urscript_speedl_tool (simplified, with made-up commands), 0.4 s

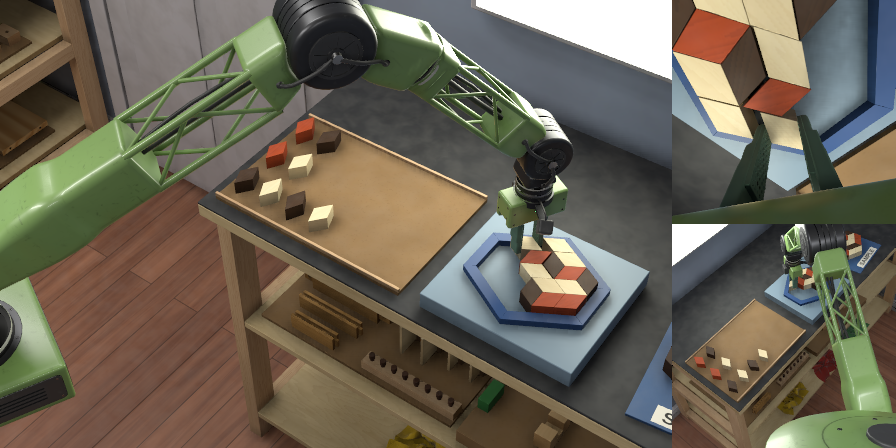R 285 1425 1364, 0 100 0, -93 0 -38, 31. Base. Camera 1485, -3 70 71, 100 4 0

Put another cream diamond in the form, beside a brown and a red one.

speedl(in_tool([-0.002, 0.000, 0.003, 0.02, 0.00, 0.00]), a=5)
rq_move(141)
set_base([0.000, 0.000, 0.000])
